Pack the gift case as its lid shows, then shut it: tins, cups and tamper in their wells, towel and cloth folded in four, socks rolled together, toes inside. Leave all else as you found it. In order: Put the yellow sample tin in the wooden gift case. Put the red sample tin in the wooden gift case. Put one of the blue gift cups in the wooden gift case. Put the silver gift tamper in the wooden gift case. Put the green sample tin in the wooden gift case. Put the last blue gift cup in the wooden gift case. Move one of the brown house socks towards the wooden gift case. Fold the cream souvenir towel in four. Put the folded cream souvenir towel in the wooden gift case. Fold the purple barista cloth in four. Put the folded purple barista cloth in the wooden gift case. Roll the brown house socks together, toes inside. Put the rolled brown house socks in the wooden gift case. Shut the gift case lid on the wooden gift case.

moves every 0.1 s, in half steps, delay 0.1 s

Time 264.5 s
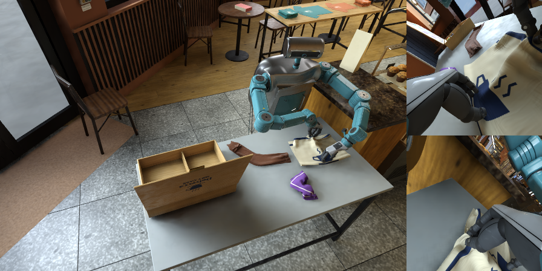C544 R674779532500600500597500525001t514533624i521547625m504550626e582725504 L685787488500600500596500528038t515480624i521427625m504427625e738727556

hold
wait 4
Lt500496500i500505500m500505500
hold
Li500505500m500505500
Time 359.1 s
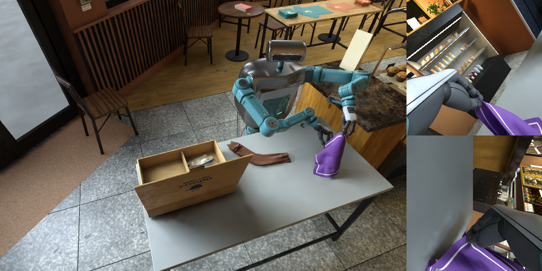C544 R682769499498553415600500498000t515539625i520551626m502547625e594739509 L680720475498594466506534594000t513460625i523453625m503450625e732698567

R502476521508492499500 L510498503504512498500
R504466531513490499500 L514498503506518500500
R504460535516488498500 L517498504508520499500
R504458537518488497500 L517498504508522499500
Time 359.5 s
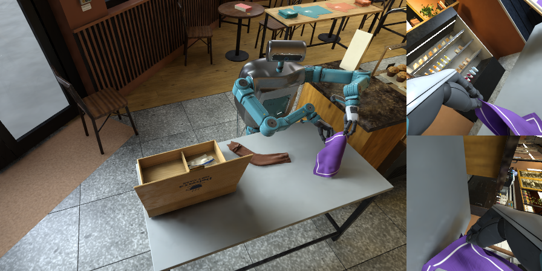C544 R682765503503558419600499503000t515539625i520551626m502547625e593738508 L682720476496595469514531594000t513460625i523453625m503450625e733698568

R504456537518488497500e504462488 L518498506508524499500
R506454541521486498500e506438482 L525500507509526496500
R509450542523486499500e501428482 L530500509511530495500
R509448542527484498500e498428486 L532500510510532494500
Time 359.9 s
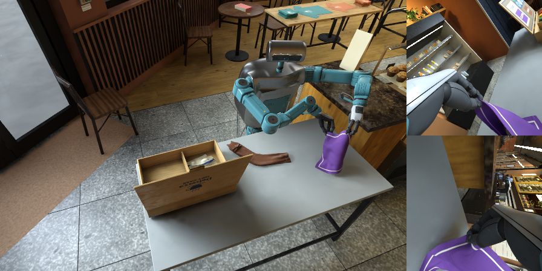C544 R684756512511569428599496512000t515539625i520551626m502547625e593730505 L686720477493597476530525592000t513460625i523453625m503450625e734699570

R509448542527484498500e495430489 L533500512510534494500
R509450542527484498500e494432492 L535502512510536494500
R510448541529484497500e493432494 L535502512510536494500
R510448541529484497500e492434497 L535502512510534494500
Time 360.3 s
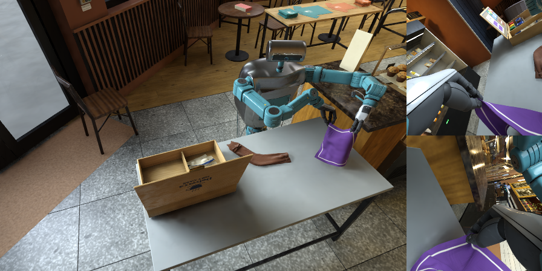C544 R686744523521582447597490523000t515539625i520551626m502547625e593715503 L694720480492599487556516581000t513460625i523453625m503450625e734700569

R511448537527484498500e492436501 L533500512508534492500
R509448533525486498500e491438504 L533500512508532492500
R511448526523488497500e492446506 L531502513508530492500
R511450521522490495500e492456506 L531504513506528493500
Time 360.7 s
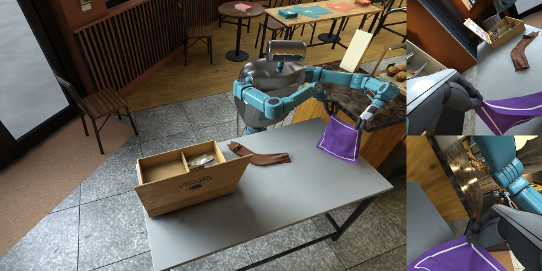C544 R689734531527589464594484530000t515540625i520551626m502547625e591701503 L701720483494600494573509568000t513460625i523453625m503450625e732700565

R511450517520492496500e494462507 L531504511505526491500
R509454516518492497500e494466507 L528504510505524491500
R506466510512494497500e496474506 L520502507504518494500
R504478505508496499500e498482505 L515500505503510497500
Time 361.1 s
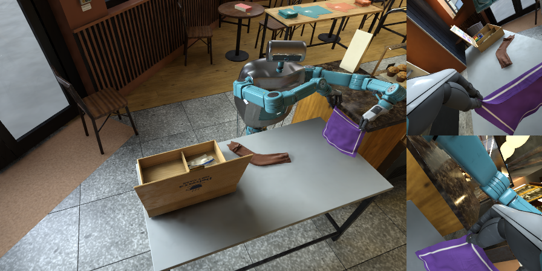C544 R691723536531593481591476534000t515540625i520551626m502547626e590692504 L708721486499600499586502551000t513460625i523453625m503450625e729699561

hold
R501498502
hold
R500500500
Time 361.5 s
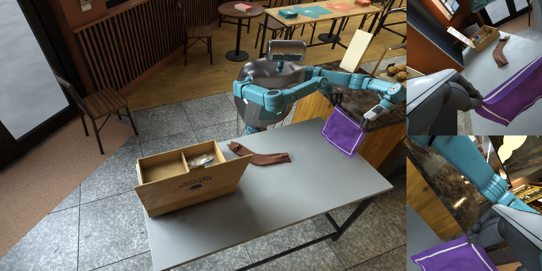C544 R692721537532593484591475534000t515540625i520552626m502547626e590690505 L709721486500600500588500548000t513460625i523453625m503450626e727698560

hold
hold
hold
L502498499500502500500
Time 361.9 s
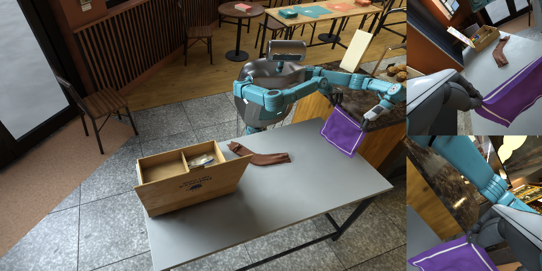C544 R692721537532593484591475534000t515540625i520552626m502547626e590690505 L709721486500600500588500548000t513460625i523453625m503450626e727698560

hold
hold
hold
hold
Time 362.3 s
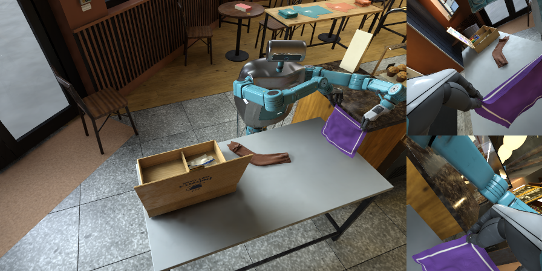C544 R692721537532593484591475534000t515540625i520552626m502547626e590690505 L709721486500600500588500548000t513460625i523453625m503450626e727698560

hold
hold
hold
hold
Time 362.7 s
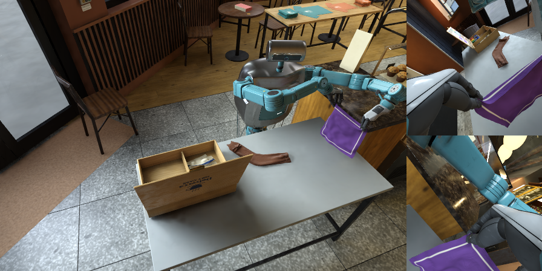C544 R692721537532593484591475534000t515540625i520552626m502547626e590690505 L709721486500600500588500548000t513460625i523453625m503450626e727698560

hold
hold
hold
hold
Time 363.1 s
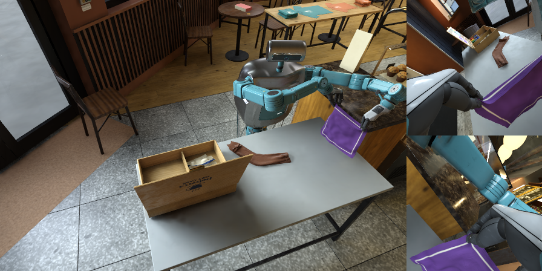C544 R692721537532593484591475534000t515540625i520552626m502547626e590690505 L709721486500600500588500548000t513460625i523453625m503450626e727698560

hold
hold
hold
R491504499 L490504497
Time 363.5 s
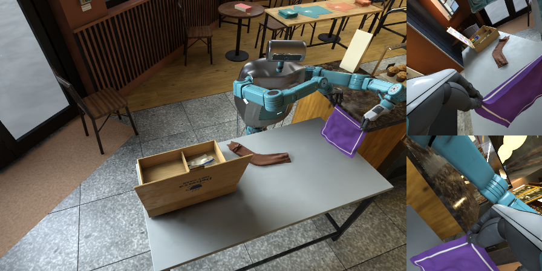C544 R692721537532593484591475534000t515540625i520552626m502547626e590690505 L709721486500600500588500548000t513460625i523453625m503450626e727698560

R481508495499500503500 L479510491500504500500
R466514492497500508500 L467516483500506500500
R454520489496498510500 L457520479500508500500
R450524488497498510500 L452524479500508500500
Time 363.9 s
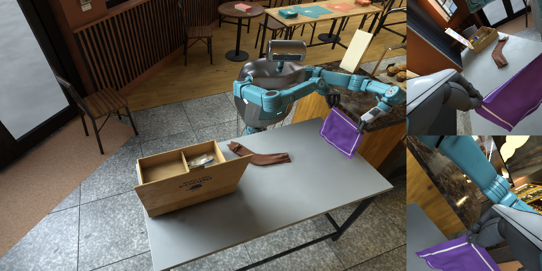C544 R686723535529594482591479535000t515540625i520551626m502547626e587690504 L704723484500600500589500545000t513460625i523453625m503449626e726699558

R450528488499500507500 L452526479500506500500
R453532487500500504500 L456532481
R455536486e458514483 L456536483
R456536488e456514483 L457538485
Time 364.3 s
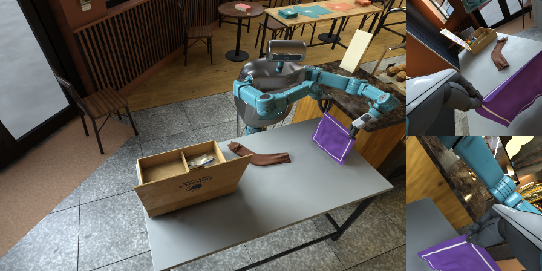C544 R676730532525595481592483536000t515540625i520551626m502548626e579692500 L694729480500600501591500542000t513460625i523453625m503449626e722702554

R456536488e456514483 L457538485e492512492
R457536485e458520487 L457536485497500499500
R457538485 L457536485
R458538487 L458538483
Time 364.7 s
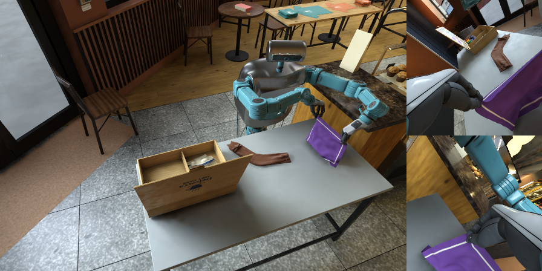C544 R666738529525595481592483536000t515540625i520551626m502548626e569695496 L684737477500600500591500542000t513460625i523453625m503449626e720705552

R458538487 L458538483
R458536487 L460536486
R459534489 L462534486
R461534488 L464534487
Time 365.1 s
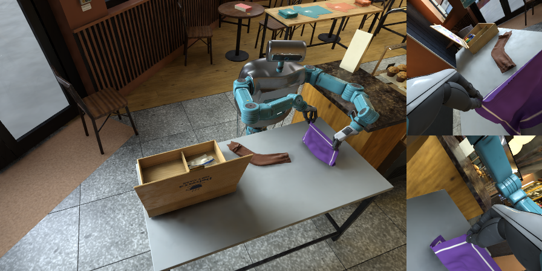C544 R657746526525595481592483536000t515540625i520551626m502548626e559701494 L675745474500600500591500542000t513460625i523453625m503449626e717709549

R463534489 L464534487
R465532488 L464532487
R465532488 L464532487
R462534487 L466532486
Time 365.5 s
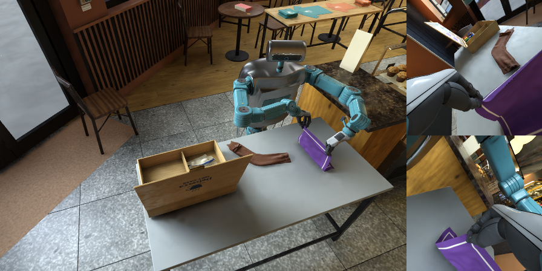C544 R649753524525595481592483536000t515540625i520551626m502548626e551706494 L667753471500600500591500542000t513460625i523453625m503449626e713713545

R465532488 L467532488
R473524492 L474526489
R481516495e480502504 L482516494
R490508497 L492508497
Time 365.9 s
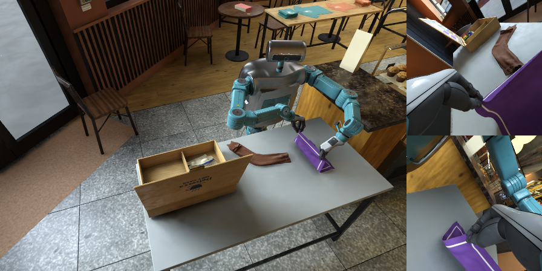C544 R643758521525595482592483536000t515540625i520551626m502548626e542711495 L661758469500600500591500542000t513460625i523453625m503449626e708716543

hold
hold
hold
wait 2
R510504503500500506500 L509504501501500502500
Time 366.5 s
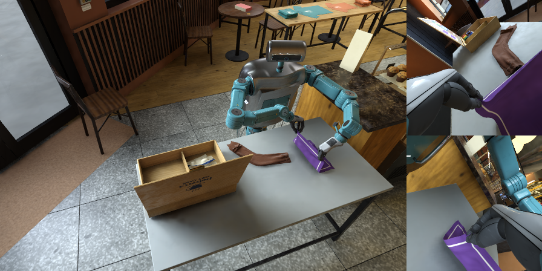C544 R642760521525595482592483536000t515540625i520551626m502548626e541711495 L660759469500600500591500542000t513460625i523453625m503449626e708717542

R519508505500502511500 L517508504
R532514509499504520500 L530516505500500504500e520504511
R541520511500506526500 L537520506500500506500e521514515
R548524513501506530500 L542524508501500508500e521518515
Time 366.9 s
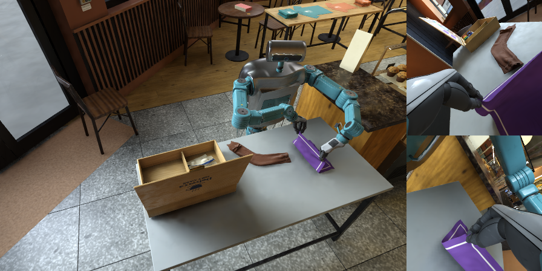C544 R646762522514597481594493534000t515540625i520551626m502548626e549709494 L664762469498600500591502542000t513460625i523453625m503449626e710718543

R548526513500506530500 L541526509501500508500
R544528512499506529500 L538528508500500506500
R542530513500504526500 L536530509500500506500
R542532513499504524500 L538532508500500506500
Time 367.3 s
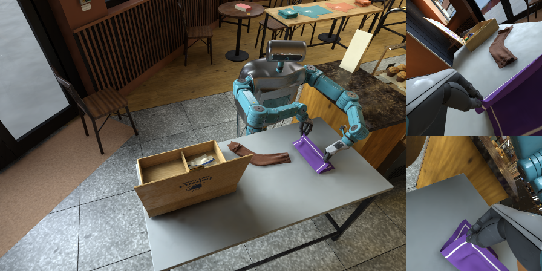C544 R654767524495598481595511531000t515540625i520551626m502548626e569706495 L670767471493600501591506542000t513460625i523453625m503449626e714722547

R542532513499504524500 L537532506500500504500
R541532511499502524500 L535532505500500504500
R539532510500502522500 L533530506500500504500
R532528510501502519500e556536525 L528526506500500504500
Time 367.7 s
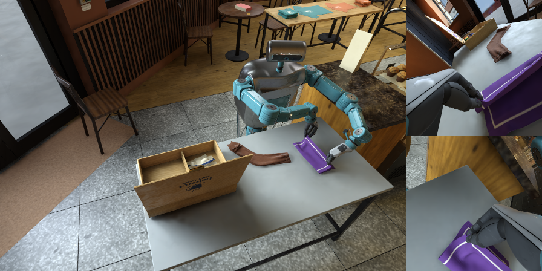C544 R662774526477596481592528529000t515540625i520551626m502548626e586708499 L678774473489599502590510542000t513460625i523453625m503449626e716727549

R528524510502502516500e544548523 L524524505500500504500
R525524509502502514500e540548524 L521524504
R525522509501500513500e539542527 L521524504501500502500
R525524509503500512500e538540530 L521524504501500502500
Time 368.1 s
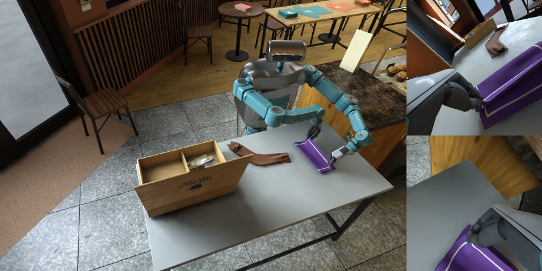C544 R667780528465592483588539528000t515540625i520551626m502548626e596716504 L682780474486599502590512542000t513460625i523453625m503449626e716730551

R523522508503500512500e536538530 L521522504499500503500
R518518506502500510500e530530526 L517516504499500503500
R513512505501500508500e521520519 L513512501
Re512510513
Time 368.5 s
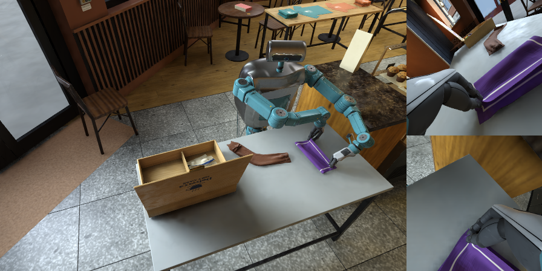C544 R672785529456589485584546529000t515540625i520551626m502548626e603724510 L686785475484599502590514542000t513460625i523453625m503449626e716732551

hold
R502498504 L502498499
hold
hold
hold
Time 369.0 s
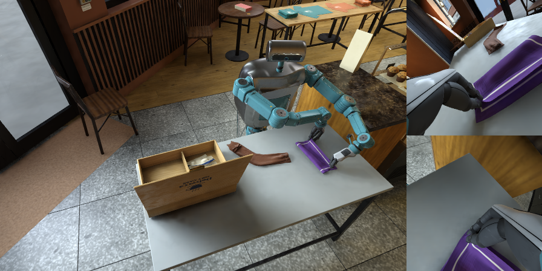C544 R672785529455588485583547529000t515540625i520551626m502548626e605725512 L687785475484599502590514542000t513460625i523453625m503449626e716733551

hold
L504498500
R501500502 L506498500
L511500500501500502500
R501500502 L513500501
R501502502 L514500503
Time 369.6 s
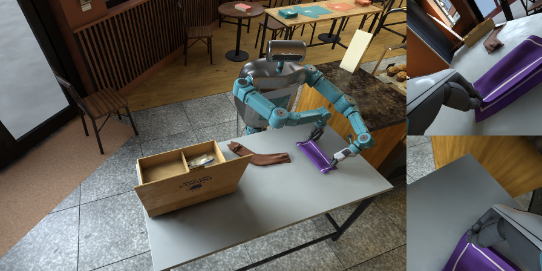C544 R672785529456588485583547529000t515540625i520551626m502548626e605725512 L688785475484599502590514542000t513460625i523453625m503449626e716733551

R501502502 L516500502
L516500502
R500500500 L513500501501500502500
L513498501
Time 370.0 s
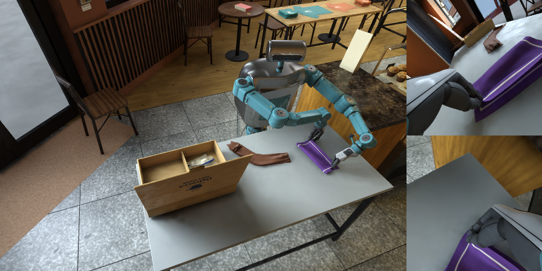C544 R672786529456588485583547529000t515540625i520551626m502548626e605726512 L690786476483599503590514542000t513460625i523453625m503449626e716733551

R501500502 L509498501500500500500
hold
R502500504
hold
